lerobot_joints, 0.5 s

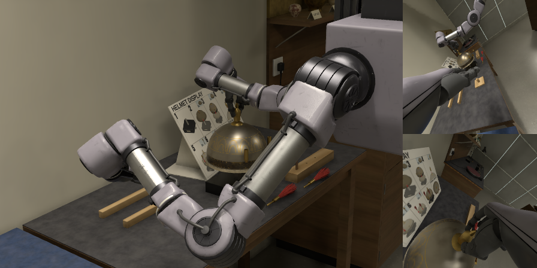R joints 55 -4 47 -40 -106 92, 640 -337 1065, 0 1 -100, -15 -99 -1, 12, tips 15 28 125, 22 65 125, 5 45 62, -12 43 56, -28 40 51. L joints 13 44 110 88 -88 -51, 459 311 1045, 6 -18 -98, -25 95 -19, 42, tips 69 -88 86, 30 -140 101, 5 -149 106, -20 -141 101, -44 -119 89. Torso joints 544. Base. Camera -460 1214 1674, 59 -73 -34, -78 -62 -3
{"right_j1.pos": 54.6, "right_j2.pos": -4.0, "right_j3.pos": 46.8, "right_j4.pos": -39.9, "right_j5.pos": -105.9, "right_j6.pos": 92.2, "right_grip.pos": 13, "right_thumb_x.pos": 14.7, "right_thumb_y.pos": 27.9, "right_thumb_z.pos": 124.6, "right_index_x.pos": 22.1, "right_index_y.pos": 65.0, "right_index_z.pos": 124.8, "right_middle_x.pos": 5.0, "right_middle_y.pos": 45.0, "right_middle_z.pos": 62.4, "right_ring_x.pos": -11.8, "right_ring_y.pos": 43.2, "right_ring_z.pos": 55.8, "right_little_x.pos": -27.8, "right_little_y.pos": 40.2, "right_little_z.pos": 50.6, "left_j1.pos": 12.9, "left_j2.pos": 43.6, "left_j3.pos": 110.2, "left_j4.pos": 88.3, "left_j5.pos": -87.9, "left_j6.pos": -50.6, "left_grip.pos": 44, "left_thumb_x.pos": 69.1, "left_thumb_y.pos": -88.0, "left_thumb_z.pos": 86.3, "left_index_x.pos": 29.9, "left_index_y.pos": -140.2, "left_index_z.pos": 100.9, "left_middle_x.pos": 5.0, "left_middle_y.pos": -149.4, "left_middle_z.pos": 106.4, "left_ring_x.pos": -19.7, "left_ring_y.pos": -140.9, "left_ring_z.pos": 101.4, "left_little_x.pos": -43.6, "left_little_y.pos": -119.2, "left_little_z.pos": 88.6, "t1.pos": 543.7, "forward.pos": 0.0, "left.pos": 0.0, "turn_left.pos": 0.0}

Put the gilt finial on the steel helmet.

{"right_j1.pos": 38.0, "right_j2.pos": 1.0, "right_j3.pos": 81.4, "right_j4.pos": -20.4, "right_j5.pos": -88.5, "right_j6.pos": 31.2, "right_grip.pos": 19, "right_thumb_x.pos": 14.9, "right_thumb_y.pos": 23.5, "right_thumb_z.pos": 124.4, "right_index_x.pos": 22.2, "right_index_y.pos": 68.6, "right_index_z.pos": 125.3, "right_middle_x.pos": 5.0, "right_middle_y.pos": 44.7, "right_middle_z.pos": 63.1, "right_ring_x.pos": -11.6, "right_ring_y.pos": 42.4, "right_ring_z.pos": 55.6, "right_little_x.pos": -27.5, "right_little_y.pos": 40.1, "right_little_z.pos": 50.7, "left_j1.pos": 12.9, "left_j2.pos": 43.6, "left_j3.pos": 110.2, "left_j4.pos": 88.2, "left_j5.pos": -87.9, "left_j6.pos": -50.7, "left_grip.pos": 43, "left_thumb_x.pos": 69.2, "left_thumb_y.pos": -88.0, "left_thumb_z.pos": 86.3, "left_index_x.pos": 29.9, "left_index_y.pos": -139.7, "left_index_z.pos": 101.3, "left_middle_x.pos": 5.0, "left_middle_y.pos": -148.9, "left_middle_z.pos": 106.9, "left_ring_x.pos": -19.6, "left_ring_y.pos": -141.6, "left_ring_z.pos": 101.5, "left_little_x.pos": -43.5, "left_little_y.pos": -119.5, "left_little_z.pos": 87.8, "t1.pos": 543.7, "forward.pos": 0.0, "left.pos": 0.0, "turn_left.pos": 0.0}
